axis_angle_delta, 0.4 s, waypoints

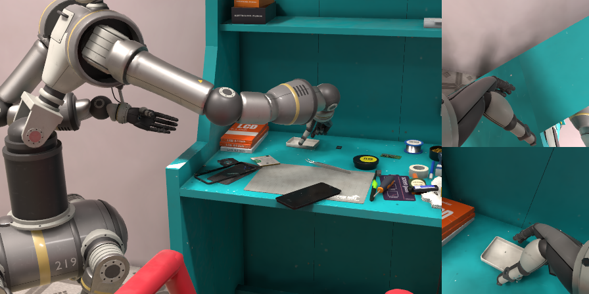R 761 -281 777, -27 33 -90, 78 62 0, 71, tips 13 -3 105, 19 79 107, 5 81 105, -8 34 55, -18 33 50. L 411 -43 828, 37 -93 4, -85 -32 43, 81, tips 13 10 103, 18 -89 104, 3 -89 105, -11 -90 102, -24 -88 86. Camera -230 -1834 1407, 39 86 -34, 90 -43 -3

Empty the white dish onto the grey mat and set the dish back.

right position: 0.0 0.1 -1.4; gripper: 4.8; thumb: 0.0 2.4 0.1; index: 0.0 -0.6 0.1; middle: 0.0 -1.3 -0.1; ring: 0.0 0.0 -0.1; little: 0.0 0.0 0.0
left position: 0.0 0.0 0.0; rotation: 0.70 0.67 0.24 0.2
